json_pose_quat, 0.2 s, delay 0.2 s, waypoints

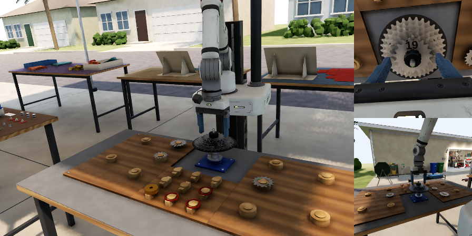R 500 89 122, 0 0 -100, -19 -98 0, 88. Base. Camera 1446 383 514, -86 -40 -32, -39 92 -9
{"arm": {"position": [0.500, 0.089, 0.122], "rotation": [0.000, -0.996, 0.093, -0.002], "gripper": 0.088}, "base": [0.000, 0.000, 0.000]}

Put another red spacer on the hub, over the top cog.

{"arm": {"position": [0.509, 0.090, 0.140], "gripper": 0.057}}
